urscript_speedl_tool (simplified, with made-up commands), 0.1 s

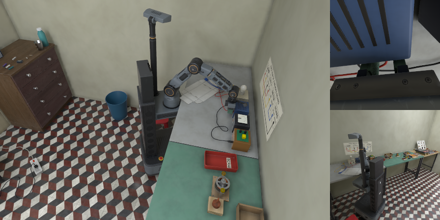R 522 1146 1201, 7 100 -1, -24 0 -97, 26. Base. Camera 1195, 0 69 72, 100 -1 0

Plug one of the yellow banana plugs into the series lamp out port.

speedl(in_tool([-0.006, -0.005, -0.030, 0.00, 0.00, 0.00]), a=5)
rq_move(183)
set_base([0.000, 0.000, 0.00])
